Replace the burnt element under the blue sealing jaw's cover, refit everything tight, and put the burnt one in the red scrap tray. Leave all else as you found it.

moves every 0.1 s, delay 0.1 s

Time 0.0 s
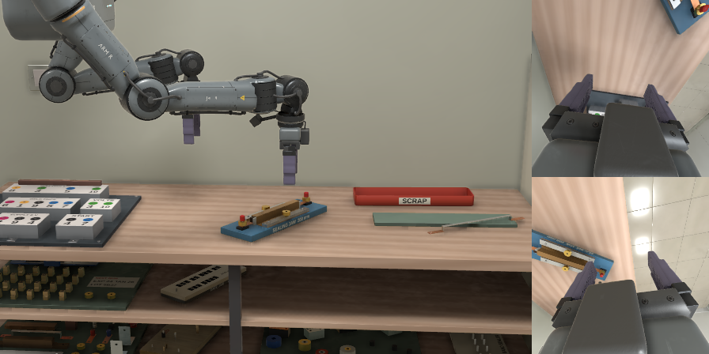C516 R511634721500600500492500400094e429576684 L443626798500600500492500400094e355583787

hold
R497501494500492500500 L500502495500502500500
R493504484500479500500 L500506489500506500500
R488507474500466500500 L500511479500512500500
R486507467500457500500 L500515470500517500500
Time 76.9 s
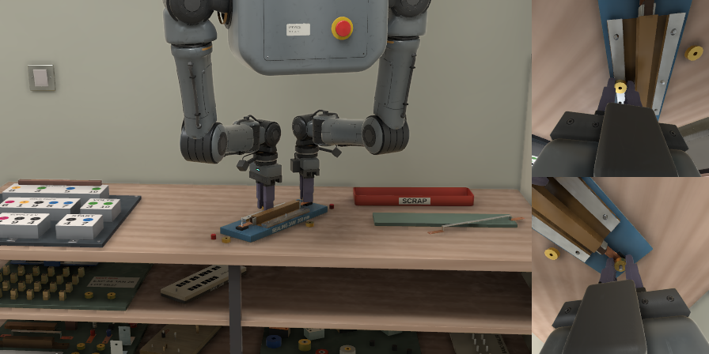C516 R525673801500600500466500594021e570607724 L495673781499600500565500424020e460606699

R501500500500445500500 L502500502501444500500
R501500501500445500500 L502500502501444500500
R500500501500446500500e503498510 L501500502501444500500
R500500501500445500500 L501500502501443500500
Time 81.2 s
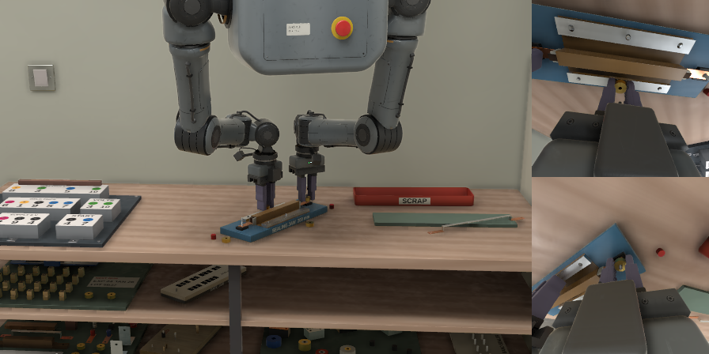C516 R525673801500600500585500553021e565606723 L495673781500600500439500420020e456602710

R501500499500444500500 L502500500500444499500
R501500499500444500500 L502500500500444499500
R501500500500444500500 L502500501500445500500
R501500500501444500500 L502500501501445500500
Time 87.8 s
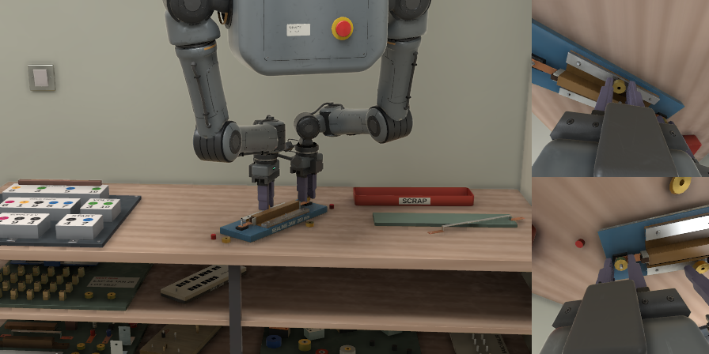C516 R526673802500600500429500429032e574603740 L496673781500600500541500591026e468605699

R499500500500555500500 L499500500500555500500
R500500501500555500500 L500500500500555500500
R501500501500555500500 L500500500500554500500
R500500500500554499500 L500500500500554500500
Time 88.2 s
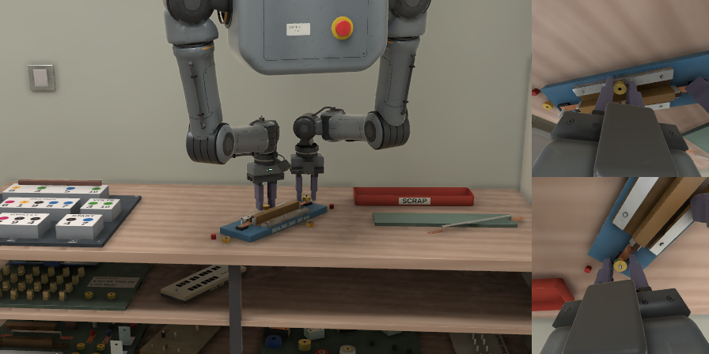C516 R525673801499600500400499502031e571605730 L495673781499600500594501534026e464606698

R499499500500554499500 L500500500500554500500
R500500500501554500500 L500500501500554499500
R501500500501554500500 L501500500500554499500
R500500500500554500500 L500500500500554500500
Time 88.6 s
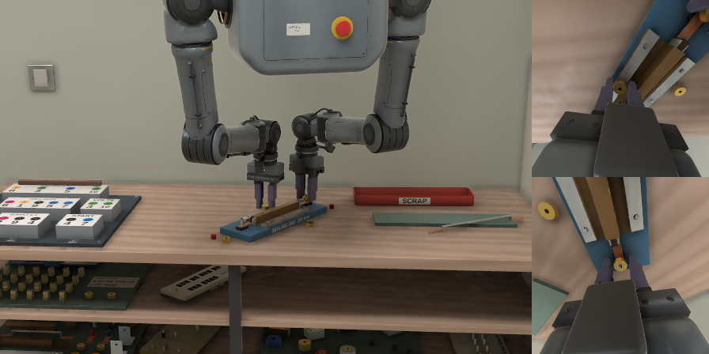C516 R525673801500600500434500575031e570606725 L495673781500600501589501454026e461606698

R499499501500554500500 L500500500500554500500
R500500501500554500500 L500500501500554500500
R501501500500554500500 L500500500500554500500
R500500499500554500500 L500500500499554500500
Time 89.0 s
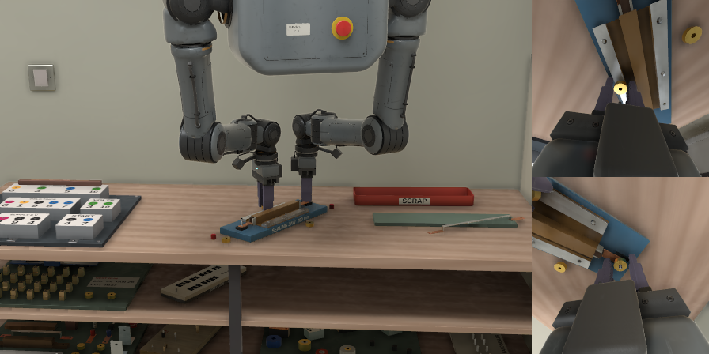C516 R525673801500600500511500599031e569607723 L496673781500600501526501403026e459605701

R499500500500554500500 L500500500500555500500
R500500501500554500500 L500500500500554500500
R500500500500554500500 L500500500500554500500
R500500500500554500500 L501499500500554500500e492493519
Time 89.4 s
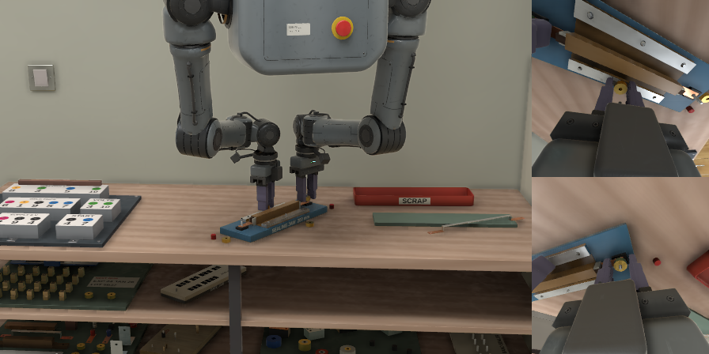C516 R525673801500600500581500559031e567606722 L496673781500600501446501416026e456603708

R500500501500551500469e487497506 L500500500499550500474
R500500500499533500500 L499500500499533500500
R500499500500514500500 L499500500500514500500
R502500499500504499500
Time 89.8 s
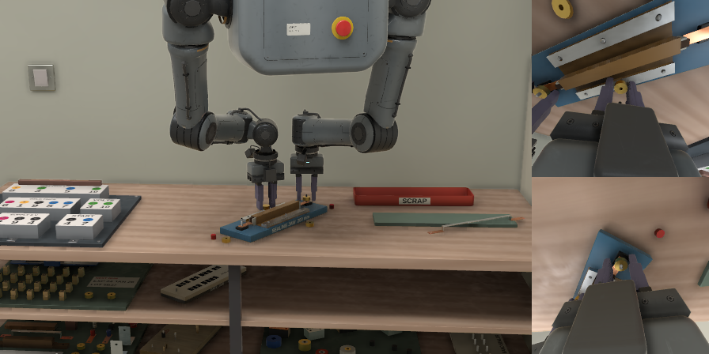C516 R525673801499600500600501494029e562606724 L495673781500600500405500470026e452600716

hold
L501500499500500500500
hold
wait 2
R501500499500476500500 L502500499500477500500
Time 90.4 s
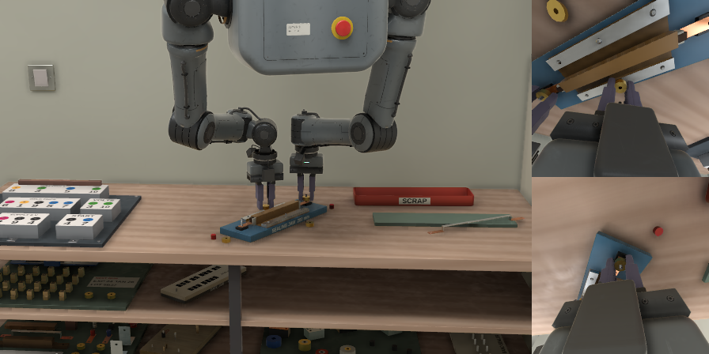C516 R525673801500600500599500490021e562606724 L495673781500600500404500473020e452600716

R501500499500453500500 L502500499500453499500
R501500499500445499500 L502500499500445499500
R501500499500444499500 L502500499500444499500
R501500499500444500500 L502499500500444499500
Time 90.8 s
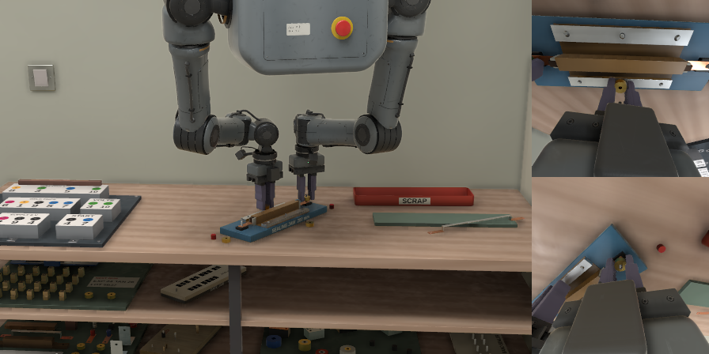C516 R525673801500600500590500543021e565606723 L495673781500600500431500427020e456603710

R501499499500444499500 L502499500500444499500
R501499499500444499500 L502499500501444499500
R501499500500445500500 L502499501501444500500
R501499500500444500500 L502499501501444500500
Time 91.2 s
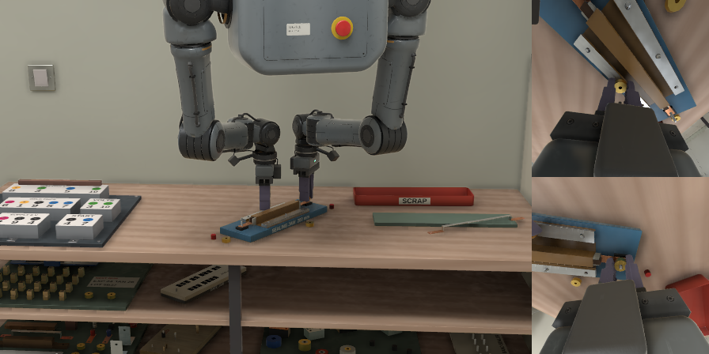C516 R525673801500600500528500596021e568607722 L495673781500600500507500400020e459605702

R501499500501445500500 L502498501501444500500
R501498500501445500500 L502498502501444500500
R501498500501445500500 L502498502501444500500
R500498501501445500500 L501498502501444500500
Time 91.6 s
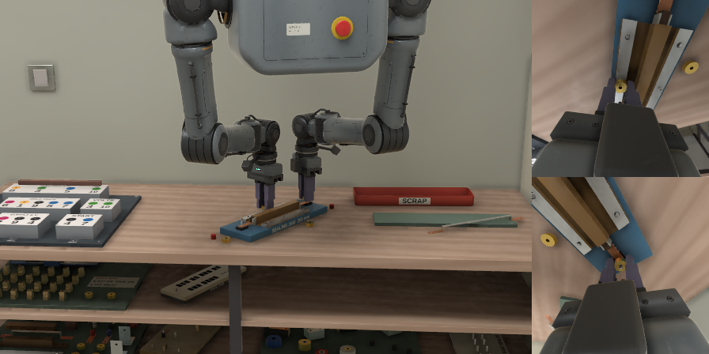C516 R525673801500600500447500585021e570606724 L495673781500600500579500439020e461606698

R500498501501445500500e502499508 L501498503501444500500
R500498501501446500500 L500497503501444500500
R500497501501446500500 L500497503500444500500
R499497501501445500500 L500497503500444501500
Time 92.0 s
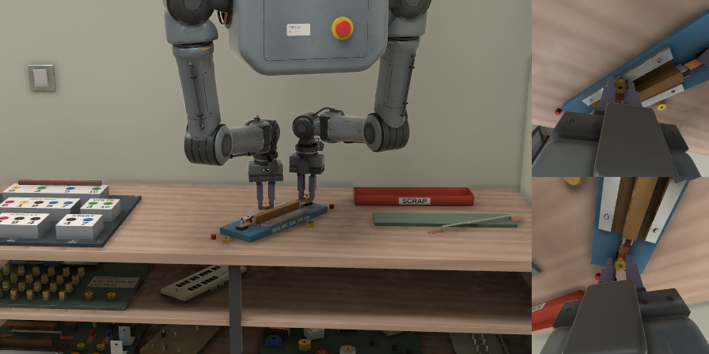C516 R525672801500600500400500507021e571605730 L496673780500600500596500528020e464606697

R499499501500445500500 L499497503500444501500
R500500501499446500500e503494519 L499497502500445500500
R500500501499450500500 L499497502500449501500
R499499500499469500500 L499499500500468501500
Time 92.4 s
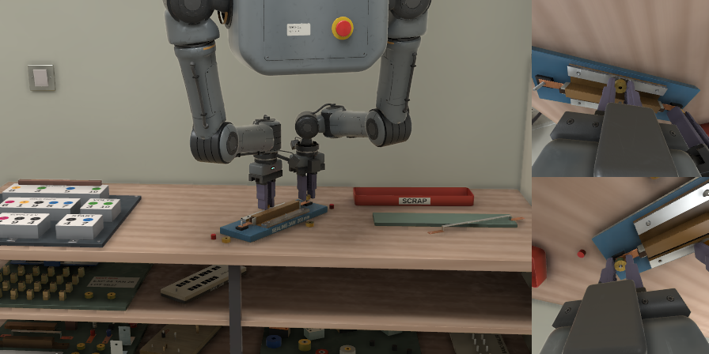C516 R526672801500600500421500439021e573604736 L496672781500600500552500585020e467605699

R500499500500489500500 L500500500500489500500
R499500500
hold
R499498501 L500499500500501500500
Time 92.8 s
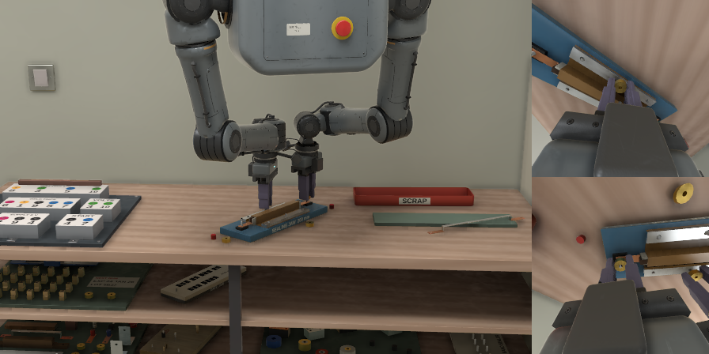C516 R526672801500600500442500419021e574602740 L495672781500600500526500597020e468605700

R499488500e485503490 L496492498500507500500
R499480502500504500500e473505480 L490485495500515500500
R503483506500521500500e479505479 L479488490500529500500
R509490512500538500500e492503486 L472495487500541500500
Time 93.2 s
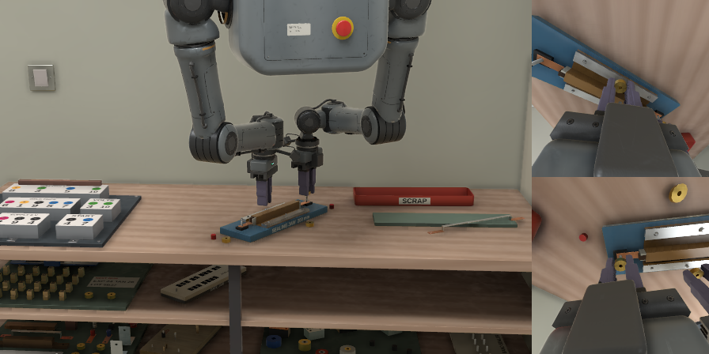C516 R525667801500600500440500420021e568604736 L494668780500600500536500593021e465605698

R513497514500545500500e502502494 L470500485500546500500
R512501515500547500500e506502499 L470502485500546500500
R511504515501547499500 L469503485500546500500
R510506515501546499500 L469505485500547500500
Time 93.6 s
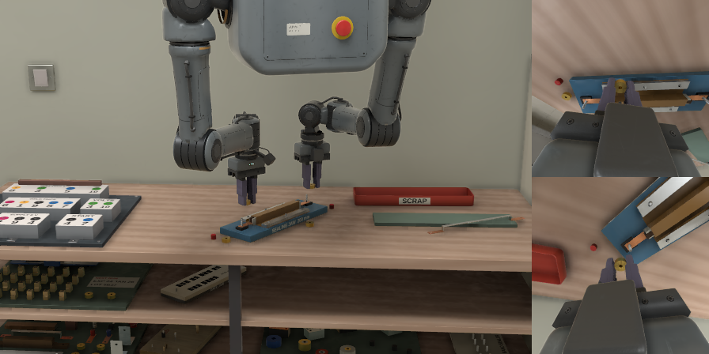C516 R530665808500600499402499481021e568604733 L479667773500600500590500543020e456608685

R511512514500546500500 L470509485500547500500
R510517514500544500500 L471513486500544500500
R507525510500533500500 L478521489500533501500
R504530507501520500500 L486527493500521501500
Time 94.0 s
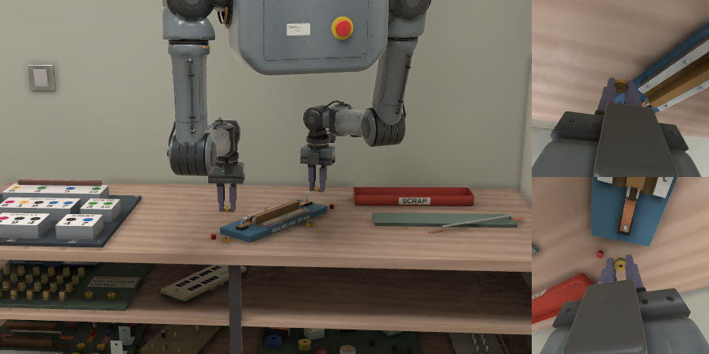C516 R534670813500600499408500540021e570604734 L468671768500600500599500484020e456608678

R503525503501509500500 L494523497500510500500
R501515501501503500510 L499515500500503499510
R500507500500500500500 L500507500500500500500
R500502500 L500502500
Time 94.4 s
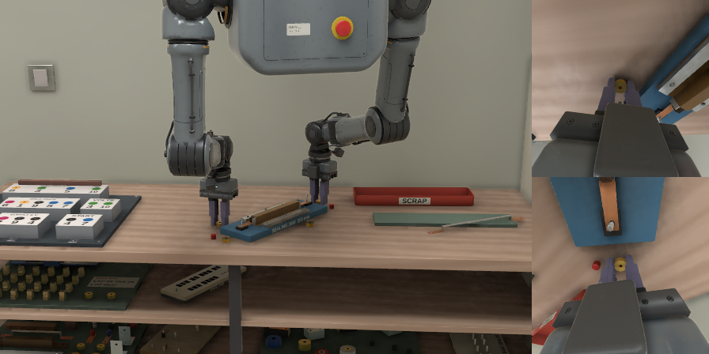C516 R536681815500600500418500557021e573603738 L464681766500600500593500464020e454608677

hold
hold
hold
R500492500 L500487500
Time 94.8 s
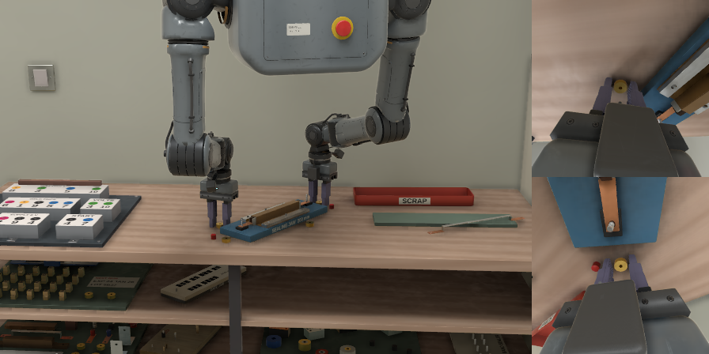C516 R536681815500600500417500556031e573603738 L464681766500600500594500465030e454608678

R500483500500500500483 L502474500500501500500
R499476499 L512467503500503500497
R499472496500501500500 L525466506500506500500
R498468492500502500500 L538472510500509500500
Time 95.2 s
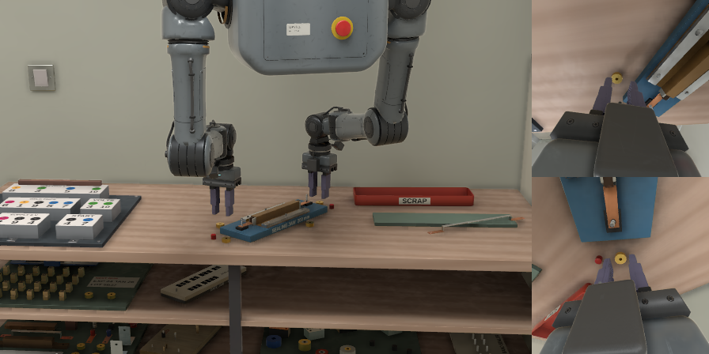C516 R535673814500600500418500557031e572604736 L467670766500600501593500462030e455608677

R495469487500503500500 L545482511500512500500
R492476481500505500500 L549490512499513500500
R491483476499506500500 L550494512499513500500
R492493478499505499500 L548498511500512500500
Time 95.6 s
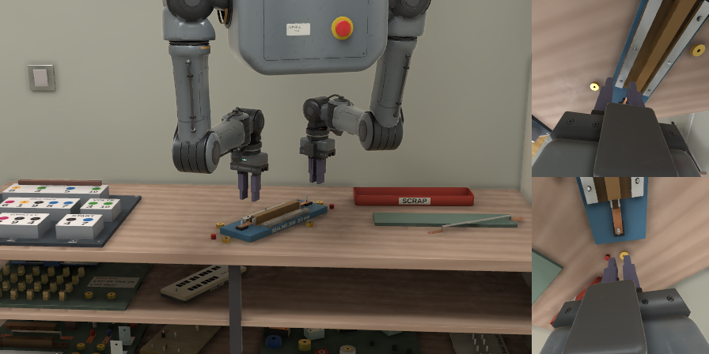C516 R533661808499600501421499561014e567606727 L487663771499600500584501446027e457608684

R493502484500504499500 L541502510500511499500
R496506491500502500500 L527506507500507499500
R499507497 L513508503
L503506500500501500500
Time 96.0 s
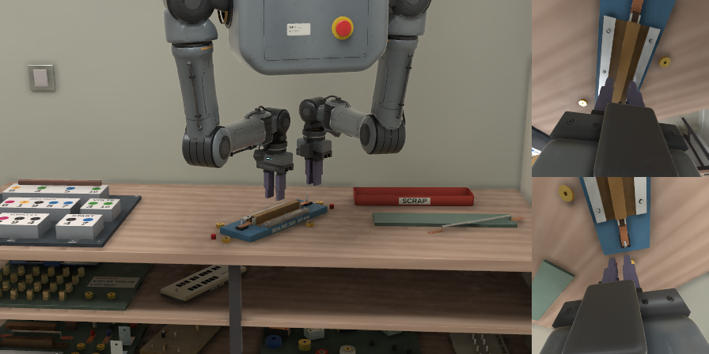C516 R531662802500600500424500565014e567607722 L503664775500600500576500435027e462606694

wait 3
L500500500
hold
hold
L500512500
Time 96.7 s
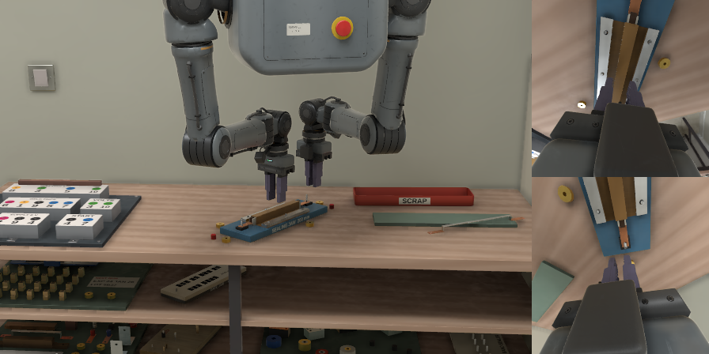C516 R530662802500600500424500565014e568607722 L503665775500600500576500435027e462606694

L500524500
L499523500
L499515500
L500508500
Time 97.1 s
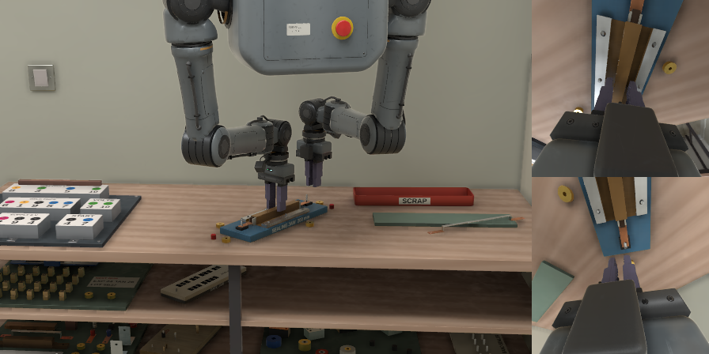C516 R530662802500600500424500565014e568607722 L503672775500600500576500435027e462606695

hold
hold
L500499500500500499472
hold
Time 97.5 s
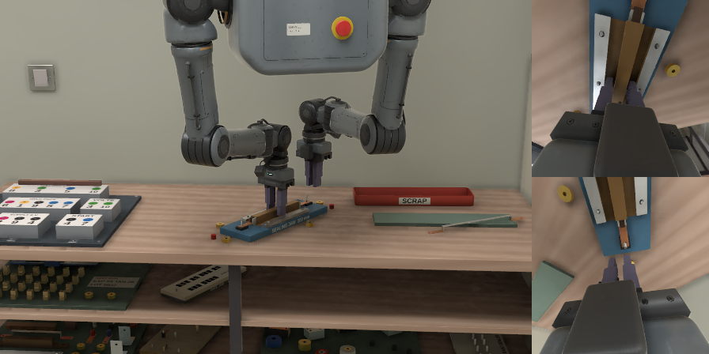C516 R530662802500600500424500565014e568607722 L503674775500600500576500435027e462606696

hold
hold
hold
hold
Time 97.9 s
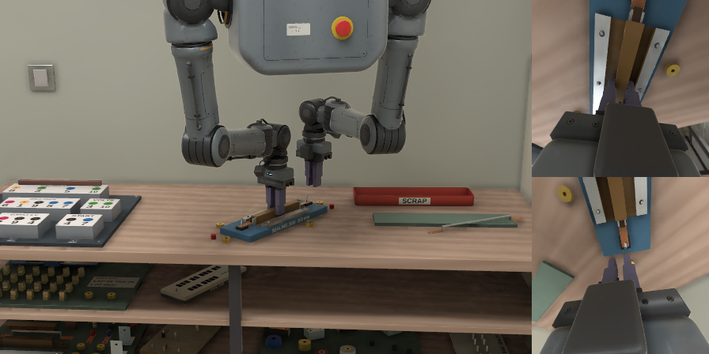C516 R530662802500600500424500565014e568607722 L503674775500600500576500435019e462606695

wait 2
L500497500
L500494500
L500492500
L500492500
L500490500
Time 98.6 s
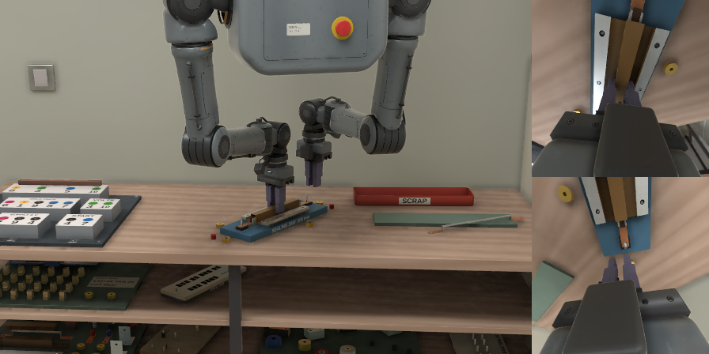C516 R530662802500600500424500565014e568607722 L503672775500600500576500435019e462606695

L500488500
L500488500
L500489501
L500493501
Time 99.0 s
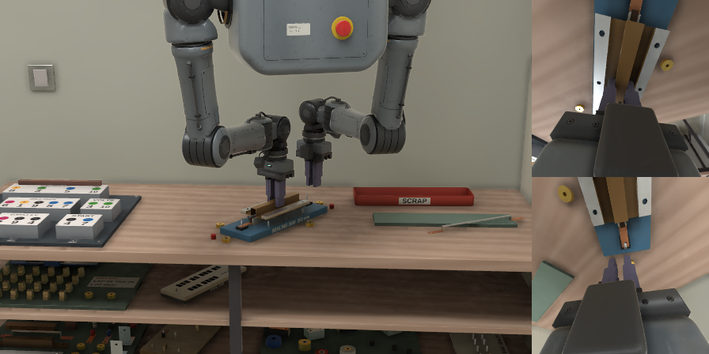C516 R530662802500600500424500565014e568607722 L503668775501600500576500435019e462606694

hold
hold
L493498506
L485497513
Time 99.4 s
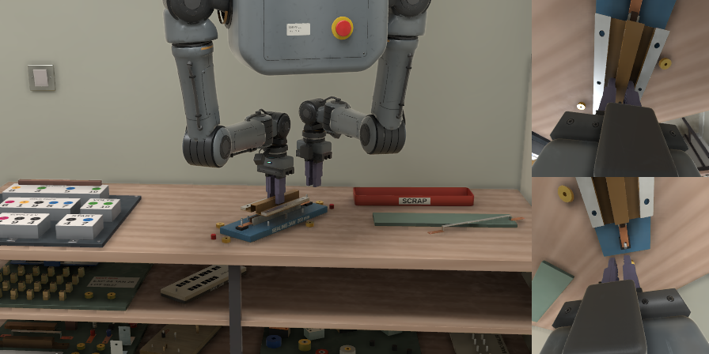C516 R530662802500600500424500565014e568607722 L503666775500600500576500435019e462606694

L479498519
L478500520
L477502520
L476503521501499501500
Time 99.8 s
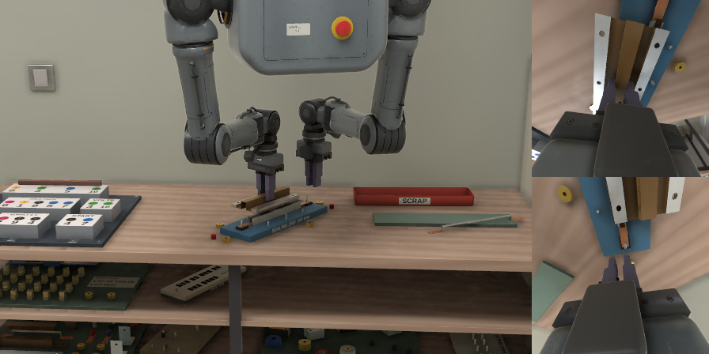C516 R530662802500600500424500565014e568607722 L495666782501600500576499435019e462606698

L476505521
L476508520
L479512518
L482516515
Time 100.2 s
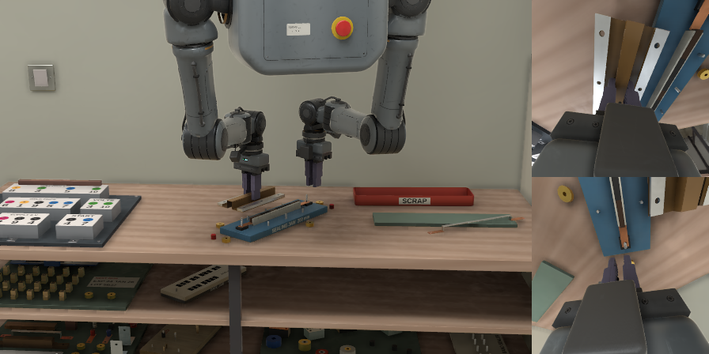C516 R530662802500600500424500565014e568607722 L483669792500600500577500436019e460604706

L489519510
L495520504
L499516500
L500511500500500500510
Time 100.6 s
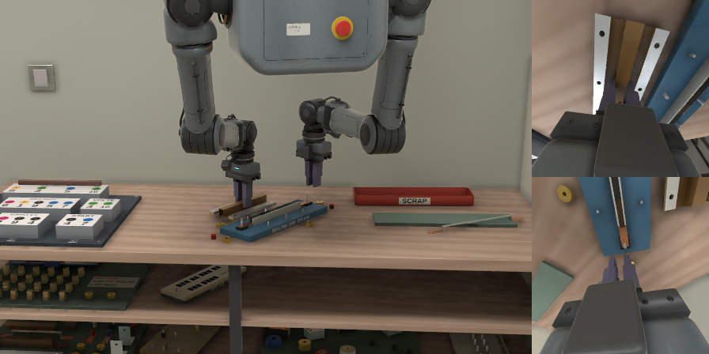C516 R530662802500600500424500565014e568607722 L479677796500600500577500436019e459603710

hold
hold
hold
L500501499
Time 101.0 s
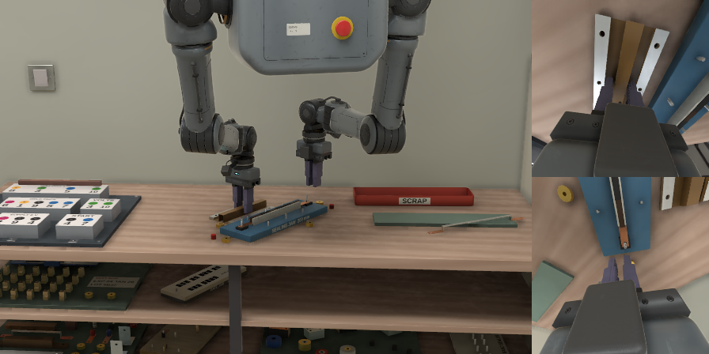C516 R530662802500600500424500565014e568607722 L479679796500600500576500436029e459602711

hold
hold
hold
R495498495 L500487500
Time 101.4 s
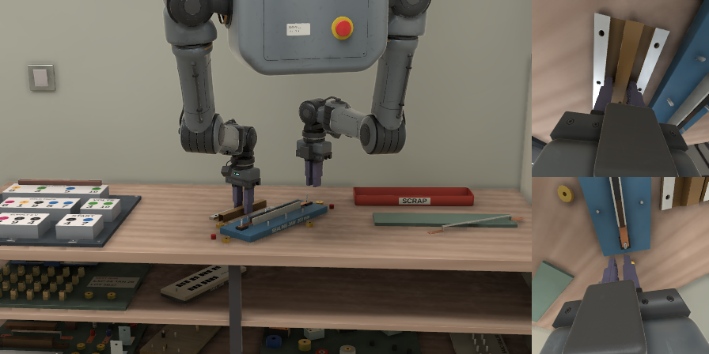C516 R530662802500600500424500565014e568607722 L479680796500600500577500436029e459602710

R488495488 L500474498500498500511
R481495482 L500465489500491500500
R477497478 L501463477500483500500
R476499474 L502468465500474500500
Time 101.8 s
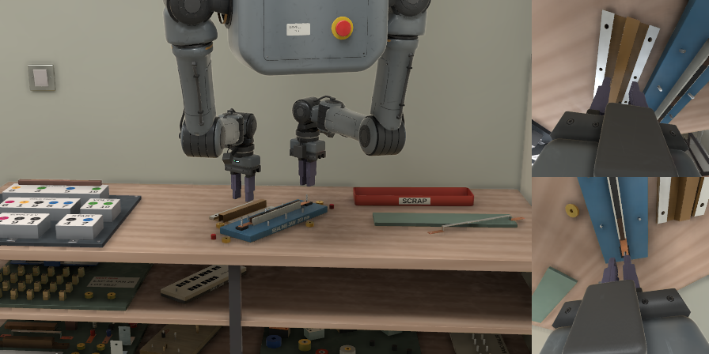C516 R524661796500600500424500565014e567607719 L479668793500600501582501443040e459604706

R475500474 L502476457499468500500
R474501474 L503483453499464500500
R474502475 L503487451500462500500
R475503475 L503491449500461500500
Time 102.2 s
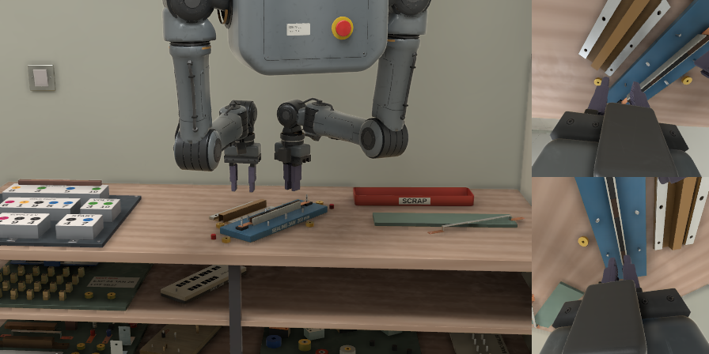C516 R513661785500600500424500565014e567607715 L480658774500600501599500488040e458607689

R476505476 L503494449499461500500
R481507481 L503496452499463500500
R487508488 L502498459500468500500
R493508494 L501501473500479500500
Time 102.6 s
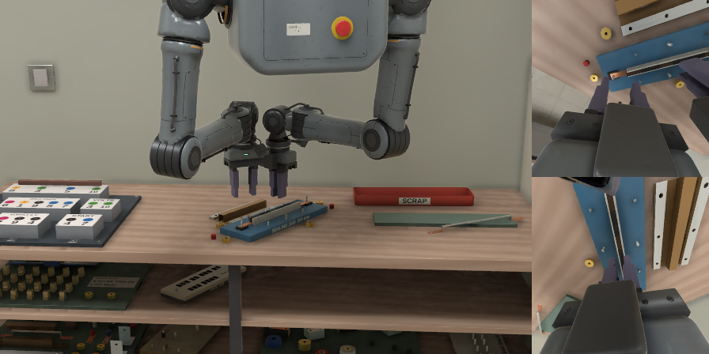C516 R504663776500600500424500565014e568607714 L481655752499600500590500544040e447607672

R498507498 L501504487500490500500
R500504501500501500500
hold
hold
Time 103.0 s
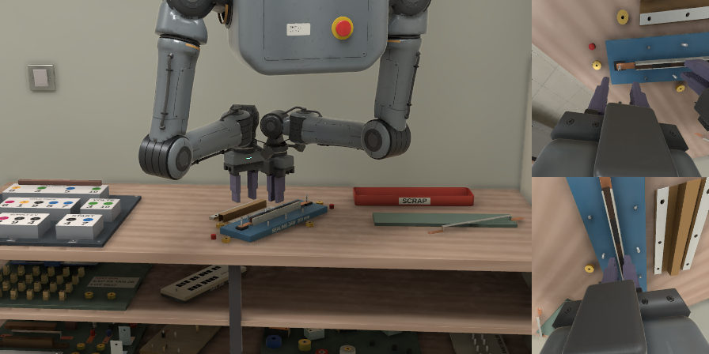C516 R503666775500600500425500566014e569607715 L482656747499600501583500556040e442605666

hold
hold
R500508500
R499515499
R500515499
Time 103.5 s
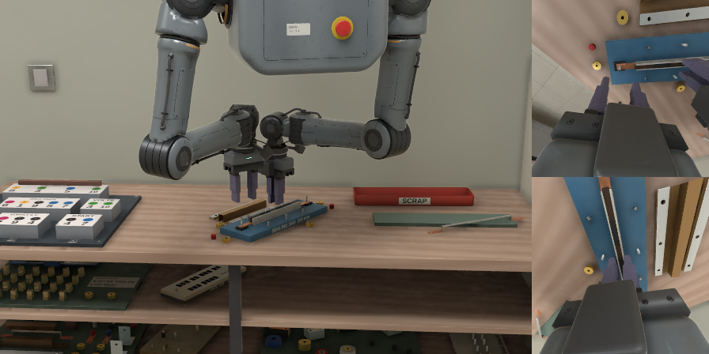C516 R503668775500600500425500566014e569607716 L481656747499600500583500556040e442605666

R500510499
R500505500500500501500
hold
hold
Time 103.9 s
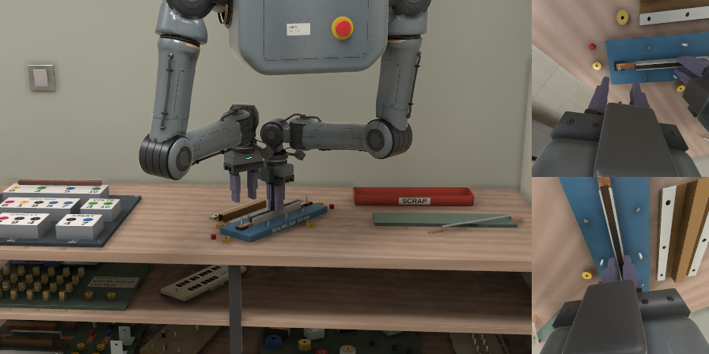C516 R503672774500600500424500566014e570607717 L481656747499600500583500556040e442605667

R500501500500500500486
hold
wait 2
R499501501
hold
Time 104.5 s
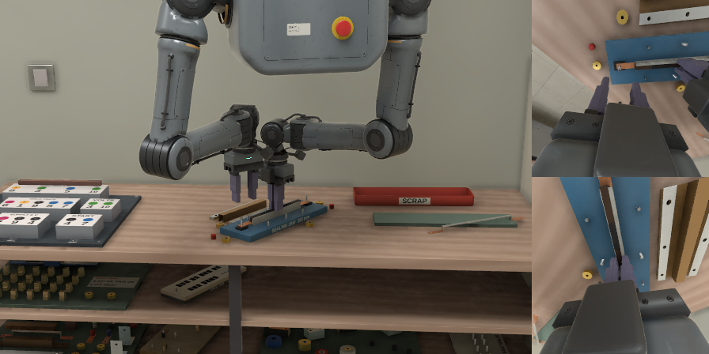C516 R503672774500600500425500566008e570607717 L482656747499600500583500556040e442605667

hold
hold
R499495501
R499490501
R499486500
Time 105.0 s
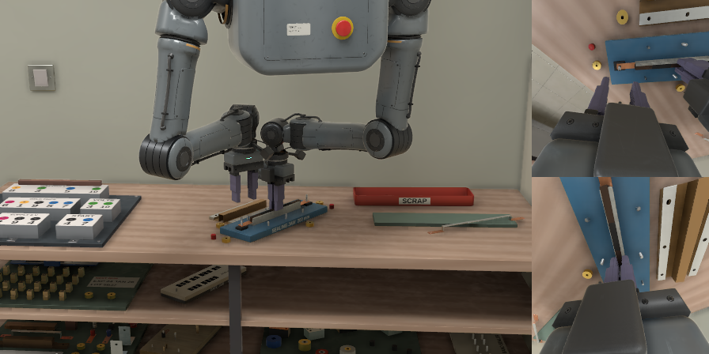C516 R503671775500600500425500566008e570607717 L482656747499600500583500556040e442605667

R499486500
R499487501
R499488501
R500492501
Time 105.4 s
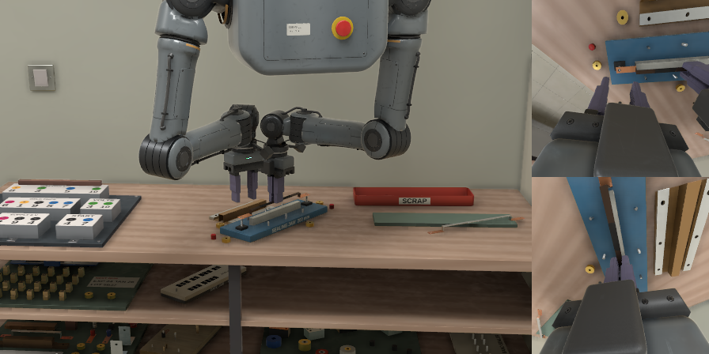C516 R503665774500600500425500566008e568607715 L481656747499600500583500556040e442605667

R500497500
hold
hold
R511499494
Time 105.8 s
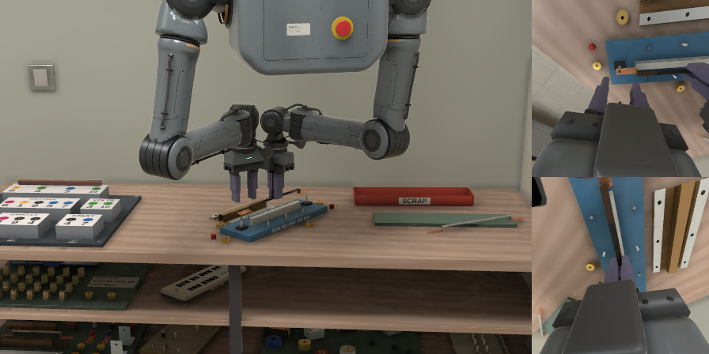C516 R503663775500600500424500566008e568607714 L481656747499600500583500556040e442605667

R523498489
R532501484
R536504484500499500500
R536506484
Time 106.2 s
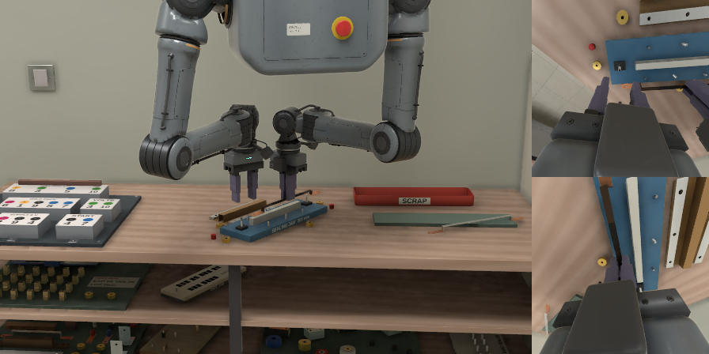C516 R513663769499600500424499565008e573608707 L481656747499600500583500556040e442605666

R535509483500499499500
R533514484
R531519486500499500500
R524524489
